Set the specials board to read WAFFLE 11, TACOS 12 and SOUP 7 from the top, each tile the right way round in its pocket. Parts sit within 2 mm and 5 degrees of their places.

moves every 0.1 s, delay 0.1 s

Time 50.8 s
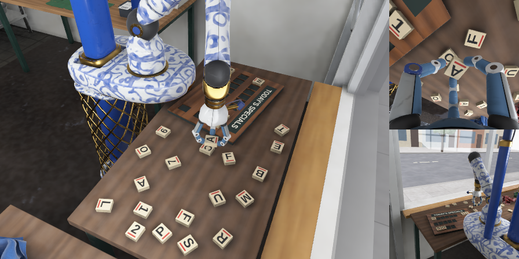C543 R514672427498600502493501400042t500473645i528514646m474512646e508553481

R533498561502449502500
R533499561502450502500
R533499561501450502500
R533500560501449502500
R532501561501449502500
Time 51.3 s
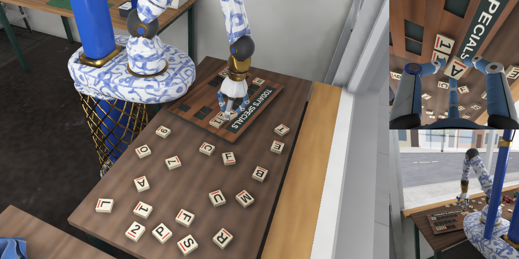C543 R532672459493600498576504435042t500473645i528514646m474512646e505546499

R532502560500450501500
R532503560500450501500
R532503561500450501500e504505527
R532504560499451501500
R531504559499451501500
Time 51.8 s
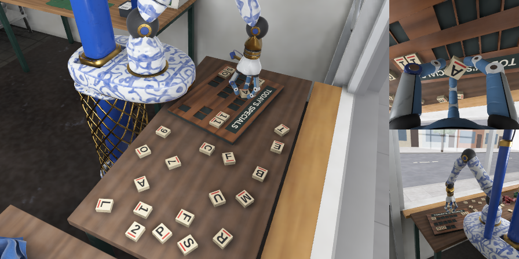C543 R549673491494599491597507522042t500473645i528514646m474512646e505546514

R527504551499457500500
R522504541500465500500
R515503529500475500500
R510501518500484499500
R504500509500492499500
